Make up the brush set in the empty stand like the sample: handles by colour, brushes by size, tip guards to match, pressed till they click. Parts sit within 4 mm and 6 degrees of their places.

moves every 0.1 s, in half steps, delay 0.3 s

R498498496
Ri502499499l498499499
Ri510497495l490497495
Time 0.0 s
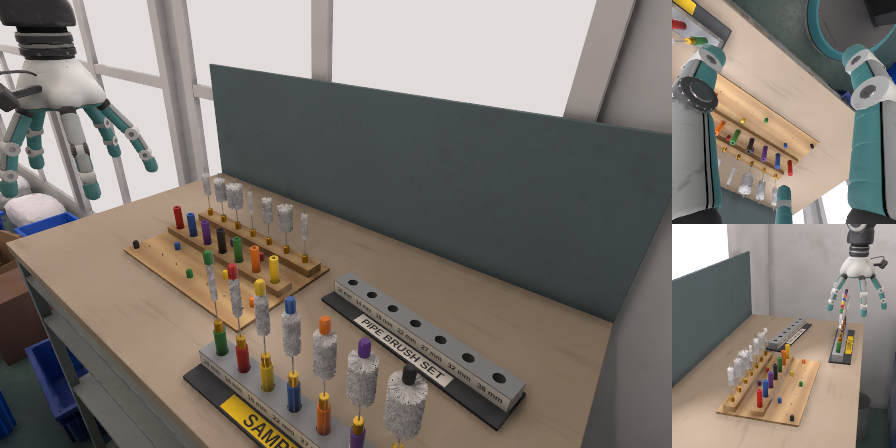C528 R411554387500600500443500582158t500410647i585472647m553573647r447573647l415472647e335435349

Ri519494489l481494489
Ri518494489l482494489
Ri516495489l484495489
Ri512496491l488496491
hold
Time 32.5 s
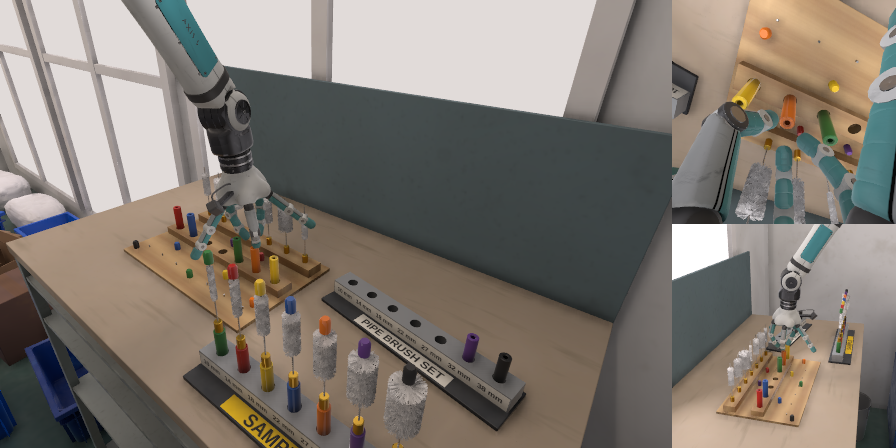C528 R462604425511599504466500594028t500477647i613463629m513518647r487518646l387464630e423461368

R499504498t500505500m497495500r502496500
Rt500505500m496495500r502496500
Rt500505500m496495499r503496500
R501496497t500503498m497497498r502498499
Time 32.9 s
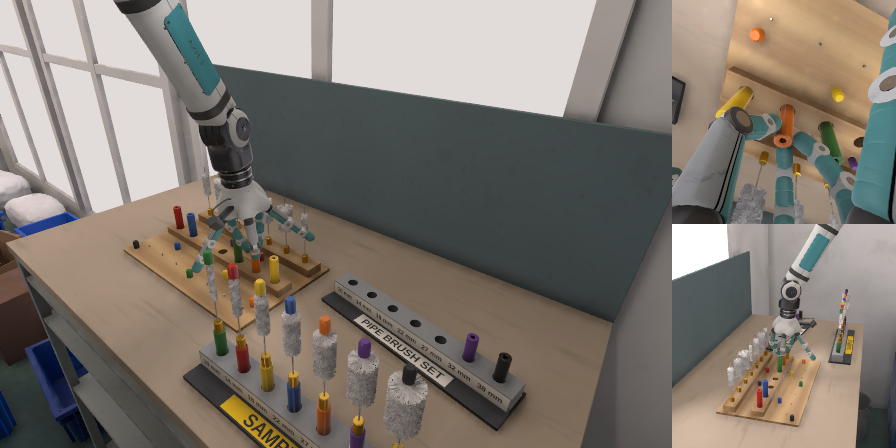C528 R462611425512599504467501594019t500483647i613463629m510514647r490515646l387464630e424465371

R501486497t500509494i497501502m495493494r505494495l502501502
R500468496t500514491i494502505m492489492r507490492l505502505
R504442494t500514491i494502505m492489492r508490493l508502507
R511420490i494502505l508502506
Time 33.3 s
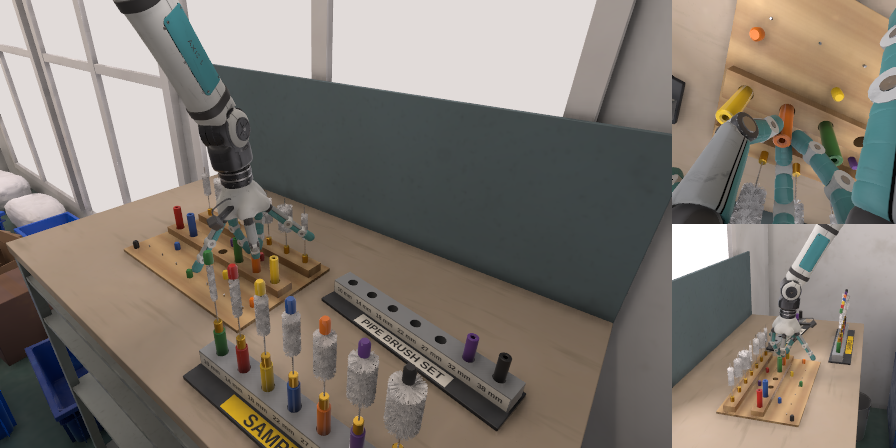C528 R462610425512599504467500594014t500485648i613463629m508511648r491513648l387464630e424465371

R531416477t500513492i494502505l507502505
R554422464i494502505l505502504
R573440453501502502500i494502504l506502504
R582456448i494502504l506502504
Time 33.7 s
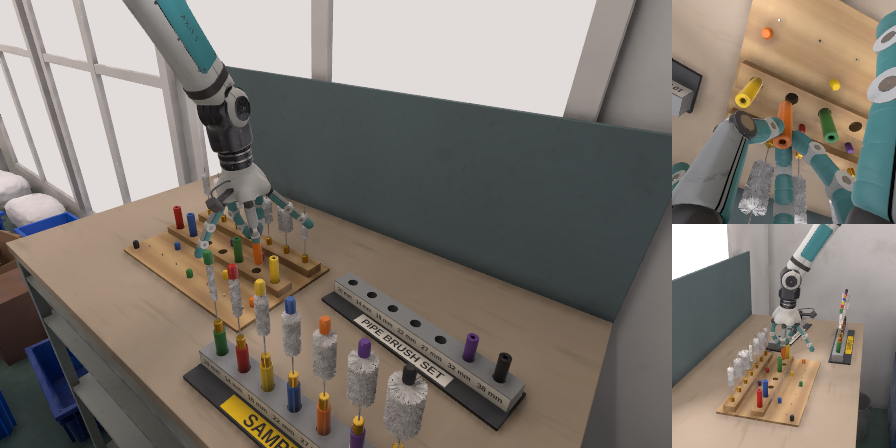C528 R463599424512599504467500594012t500487646i606465634m508511647r491512646l395466636e422458366

R586470444498502501500i494502504r508490493l503501502
R590480442i493502504l503501502
R590488442
R589494441
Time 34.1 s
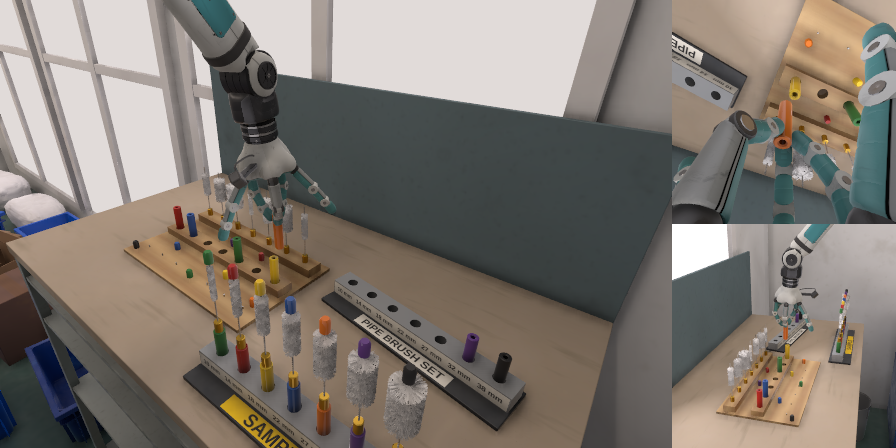C528 R478586415511599504467499595012t500487646i599468640m508511647r491512646l402468641e425452356

R591498440500502500500t500512493i497501501
R591500440
R590502442i497501501
R590504442499502498500
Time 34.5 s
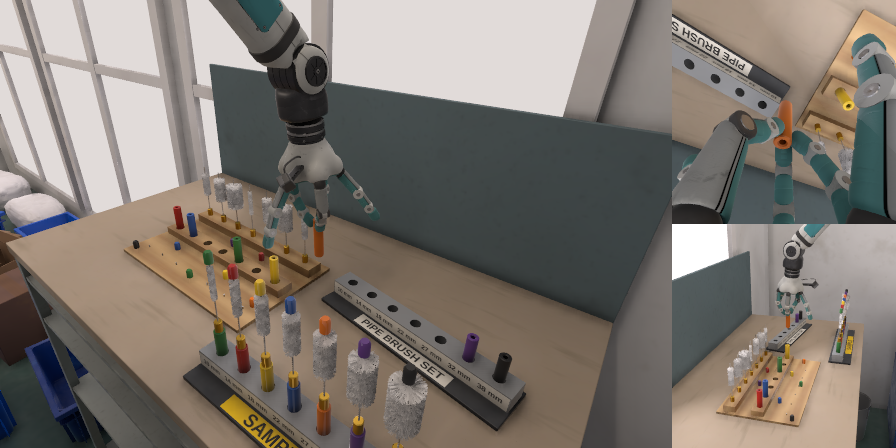C528 R498583403511599503468500595012t500487646i593469644m508511647r491512646l404469643e433453350

R589508441
R589512441
R588518443500502500500
R586524444
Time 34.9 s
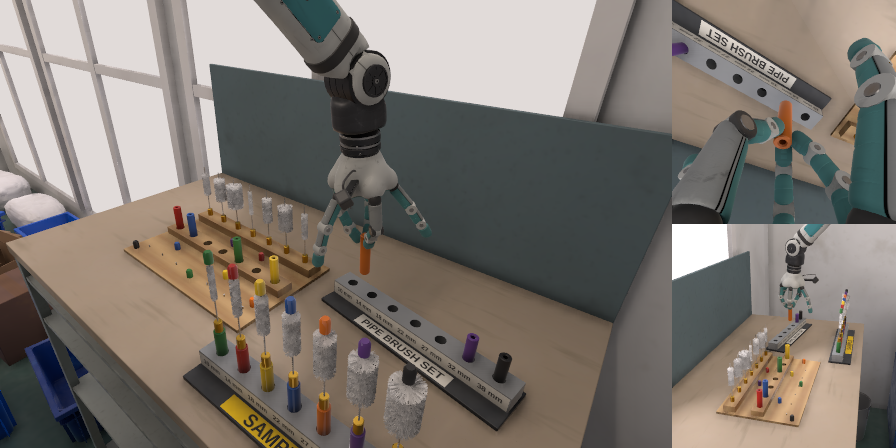C528 R518584391510599503469500595012t500487646i590471645m508511647r491512646l405469643e443459345

R578534450
R565540459
R536538474
R514530487
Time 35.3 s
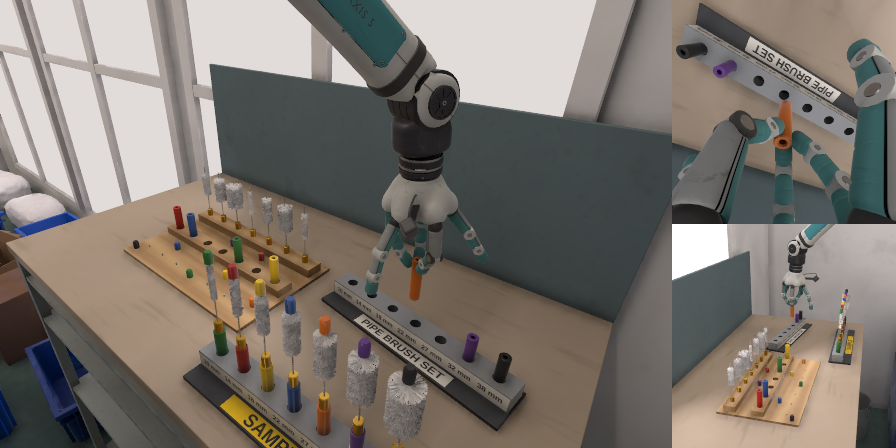C528 R537588378510599503470500595012t500487646i589471645m508511647r491512646l405469643e454468341

R503514496
hold
R497498499
hold
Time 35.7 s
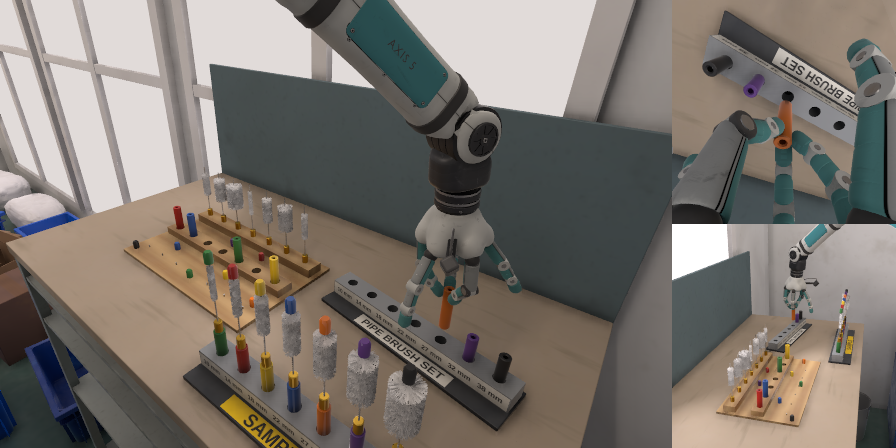C528 R547597372510599503470500595012t500487646i589471645m508511647r491512646l405469643e461478339

Rm492489492r509491492
hold
hold
R498498501
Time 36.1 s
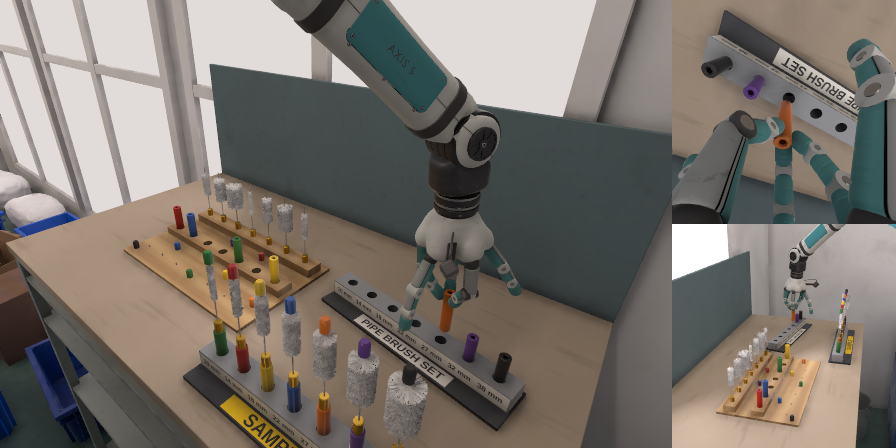C528 R547597372510599503470500595012t500487646i589471645m508511647r491512646l405469643e461478339

hold
R497498499
hold
hold
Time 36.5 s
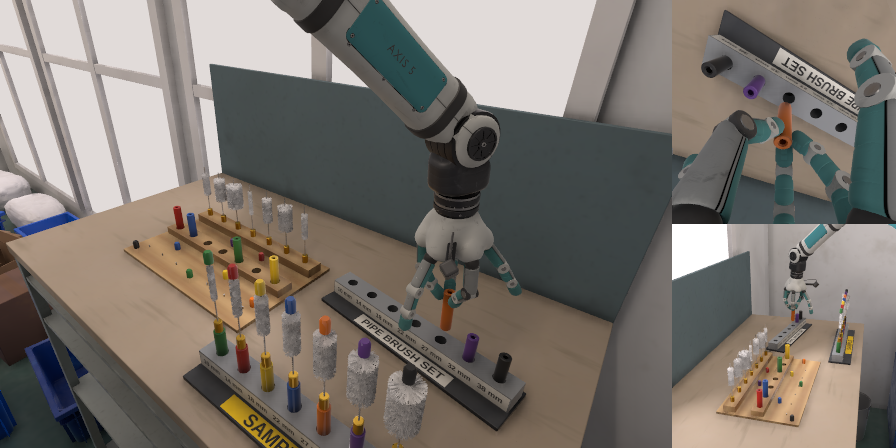C528 R547597372510599503470500595012t500486646i589471645m508510647r492512645l405469643e461478339

R499506498497500504500
R500514500497500508500
R500526500495500509500r508491494
R499534498497500508500
R497540499
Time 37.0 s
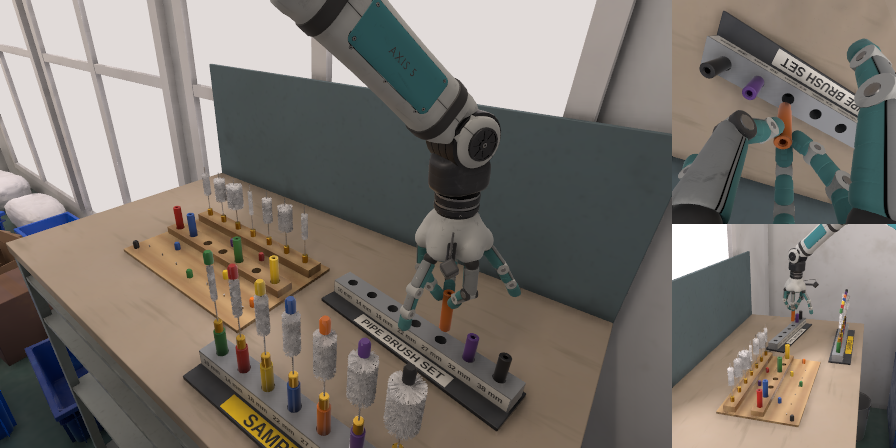C528 R547598372508600502470501595012t500486646i589471645m508510647r492512645l405469643e462479340

R499540498
R499534498
R499526498
R497514499
